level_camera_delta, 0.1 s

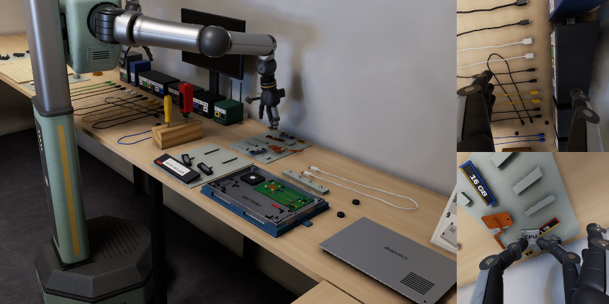R 191 669 1708, 18 98 3, -24 2 97, 13, tips 0 -17 144, 23 90 139, 0 14 146, -23 90 138. L -431 568 2257, 0 100 0, 87 0 50, 126, tips 0 76 145, 23 -74 147, 0 -74 147, -23 -74 147. Base. Camera 1532, 1 42 91, 100 -2 0

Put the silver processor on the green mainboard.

R496500462500529500487t500502500i500498501m500495498r500498502 L500500500 B500500500
